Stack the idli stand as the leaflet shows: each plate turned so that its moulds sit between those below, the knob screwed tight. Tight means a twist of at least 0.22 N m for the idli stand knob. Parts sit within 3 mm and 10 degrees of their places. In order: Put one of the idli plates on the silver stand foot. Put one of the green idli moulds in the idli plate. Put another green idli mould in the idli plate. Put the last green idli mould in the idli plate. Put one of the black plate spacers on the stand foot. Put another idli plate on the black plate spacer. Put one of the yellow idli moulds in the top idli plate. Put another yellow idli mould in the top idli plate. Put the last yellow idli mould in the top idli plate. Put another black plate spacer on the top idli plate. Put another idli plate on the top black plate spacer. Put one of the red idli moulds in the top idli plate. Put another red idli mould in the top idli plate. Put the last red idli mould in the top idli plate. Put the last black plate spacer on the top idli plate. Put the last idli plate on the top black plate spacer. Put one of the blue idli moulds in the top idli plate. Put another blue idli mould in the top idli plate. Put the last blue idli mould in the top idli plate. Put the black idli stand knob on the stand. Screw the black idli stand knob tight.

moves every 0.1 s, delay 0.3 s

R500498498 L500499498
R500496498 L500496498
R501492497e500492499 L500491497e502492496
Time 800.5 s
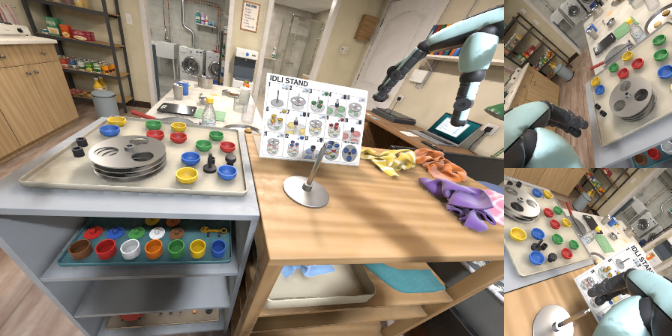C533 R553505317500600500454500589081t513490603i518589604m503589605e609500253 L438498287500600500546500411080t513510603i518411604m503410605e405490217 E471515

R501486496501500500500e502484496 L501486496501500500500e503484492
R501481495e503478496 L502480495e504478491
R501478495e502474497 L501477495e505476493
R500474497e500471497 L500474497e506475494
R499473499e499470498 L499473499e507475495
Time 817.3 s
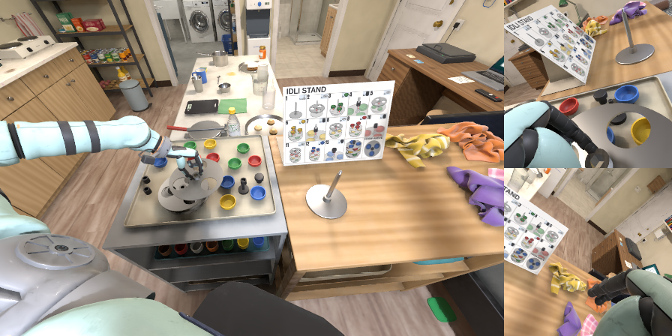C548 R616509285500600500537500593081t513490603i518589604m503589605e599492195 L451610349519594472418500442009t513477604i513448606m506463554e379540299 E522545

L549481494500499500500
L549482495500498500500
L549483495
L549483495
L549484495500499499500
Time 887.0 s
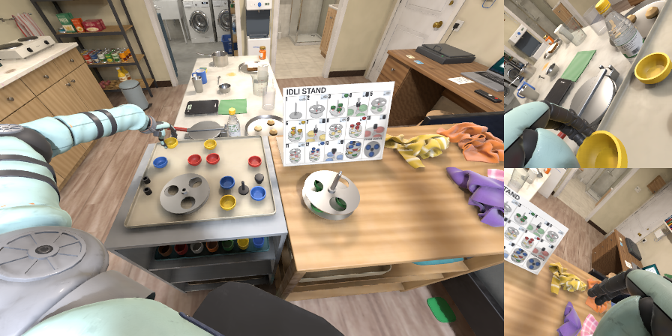C548 R616509285500600500537500593081t513490603i518589604m503589605e599492195 L410620402499600501472501404049t512491604i520429606m505429605e390551313 E522545

L554488485500514499500
L554489485499513500500e511497510
L553490485499513500500e514498513
L553491485500514499500
L553491485500514499500
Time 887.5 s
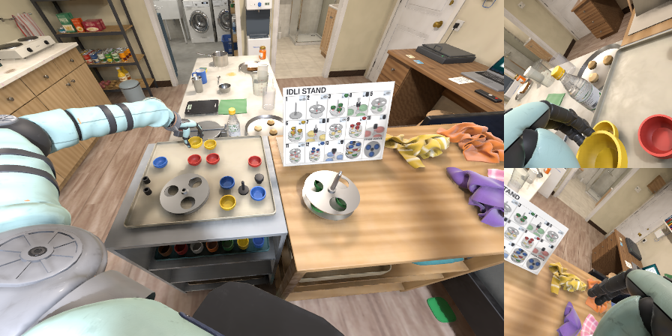C548 R616509285500600500537500593081t513490603i518589604m503589605e599492195 L440614394499600501448500415049t512491604i520429606m505429605e391548314 E522545

L553491486500513500500
L553492485500513500500
L552492485500513499500
L552493485500513499500
L553493484500513500500
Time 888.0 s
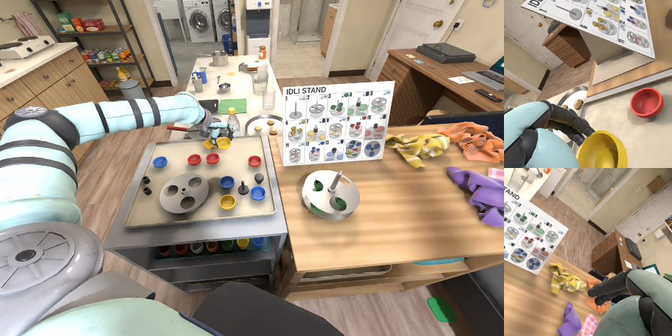C548 R616509285500600500537500593081t513490603i518589604m503589605e599492195 L469610387499600500428500431049t512491604i520429606m505429605e400548321 E522545

L553494484500513500500
L552494484500514500500e535503514
L552494484500514499500e537503512
L552495483500513499500
L551496483500513500500
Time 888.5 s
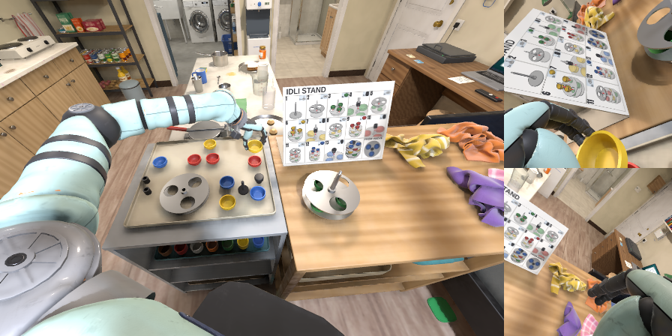C548 R616509285500600500537500593081t513490603i518589604m503589605e599492195 L499607379499600500413499451049t512491604i520429606m505429605e415552329 E522545

L551497482500513500500
L551497482500513499500
L551499481501513499500
L551500480501513499500
L549501479500512499500
